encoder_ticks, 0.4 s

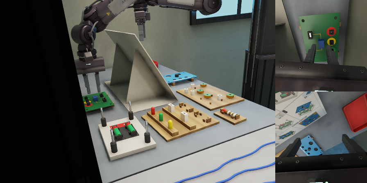R joints 0 -7 -9 106 -22 -108 31, 429 -112 212, 0 0 -100, 0 -100 0, 110. L joints 51 -8 28 17 46 -53 55, 604 225 64, 0 -1 -100, 95 30 -1, 27. Torso joints 931. Base. Camera 334 938 322, 13 -93 -36, -99 -10 -9
2044,1971,1941,3259,1795,815,2396,110,2624,1954,2367,2238,2571,1447,2675,27,931,0,0,2048

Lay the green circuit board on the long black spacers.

2044,1970,1941,3260,1795,815,2396,110,2620,1960,2329,2229,2536,1432,2834,27,931,0,0,2048
